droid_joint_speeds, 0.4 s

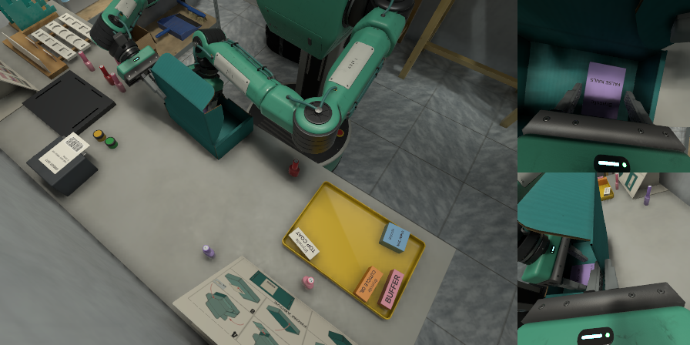R joints 65 46 -57 100 -64 64 -48, 592 -101 134, -2 85 -53, 100 3 0, 6. L joints 86 12 -90 110 63 -92 95, 517 -56 40, 38 -1 -92, -3 -100 0, 77. Torso joints 462. Base. Camera 832 481 752, -33 -31 -89, -67 74 -1

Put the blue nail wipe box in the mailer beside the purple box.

[0.01, 0.00, -0.02, 0.00, 0.01, -0.01, -0.01, 1.00, 0.20, 0.14, 0.22, 0.22, 0.29, -0.19, 0.01, 0.30, 0.003, 0.000, 0.000, 0.000]
